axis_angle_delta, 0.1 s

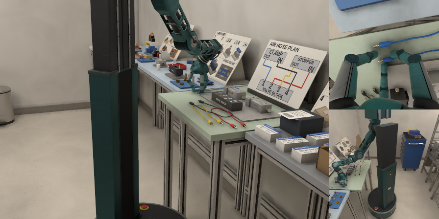R 110 457 20, 0 0 -100, 100 10 0, 34, tips 0 -25 152, 22 13 153, -22 13 153. Base. Camera 760 -1366 535, -40 86 -31, 91 43 1

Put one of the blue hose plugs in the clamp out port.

position: 0.0 0.0 -0.2; rotation: 0.91 0.07 -0.42 0.1; gripper: 3.5; thumb: 0.0 0.0 0.0; index: 0.0 0.0 0.0; middle: 0.0 0.0 0.0
base: 0.0 0.0 0.0
